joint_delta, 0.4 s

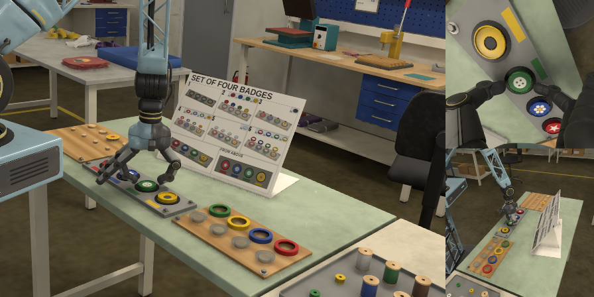R joints 17 43 19 123 -40 20 -92, 589 -11 22, 0 0 -100, -60 80 0, 52, tips 0 -38 161, 30 125 157, 0 37 163, -30 125 157. Torso joints 606. Camera -482 -787 615, 83 43 -34, 49 -87 9

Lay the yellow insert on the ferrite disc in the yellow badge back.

R477493519480523528521496t500501499i500499500m500498499r500499500
